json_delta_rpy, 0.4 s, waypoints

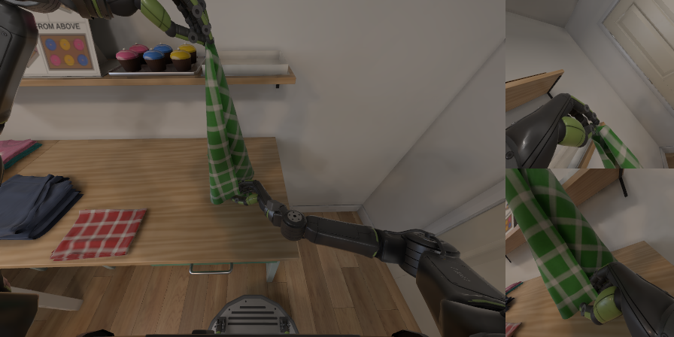R 452 60 949, 18 91 -37, 97 -11 19, 25, tips 15 27 124, 21 66 126, 4 66 125, -12 67 122, -27 69 109. L 493 93 1375, 31 -60 -74, -33 66 -67, 0, tips 16 -47 122, 27 -54 126, 4 -52 125, -12 -47 122, -27 -49 109. Base. Head 0 46. Camera 104 1 1432, 70 0 -72, 0 -100 0

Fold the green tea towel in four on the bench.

{"right": {"position": {"x": 0.1, "y": 4.0, "z": -1.9}, "grip": 0.11, "thumb": {"thumb_x": 0.1, "thumb_y": 6.4, "thumb_z": 0.0}, "index": {"index_x": 0.0, "index_y": -10.0, "index_z": 0.1}, "middle": {"middle_x": 0.0, "middle_y": -8.3, "middle_z": 0.1}, "ring": {"ring_x": 0.0, "ring_y": -8.4, "ring_z": 0.1}, "little": {"little_x": -0.1, "little_y": -8.4, "little_z": 0.0}}, "left": {"position": {"x": 0.0, "y": 0.2, "z": 0.1}, "thumb": {"thumb_x": 2.8, "thumb_y": -24.6, "thumb_z": -13.8}, "index": {"index_x": -7.4, "index_y": 17.9, "index_z": -8.0}, "middle": {"middle_x": 1.1, "middle_y": 7.3, "middle_z": -4.1}, "ring": {"ring_x": 0.0, "ring_y": 0.1, "ring_z": 0.0}, "little": {"little_x": 0.0, "little_y": 0.1, "little_z": 0.0}}, "base": {"forward": 0.3, "left": -0.2, "turn_left": 0.0}}
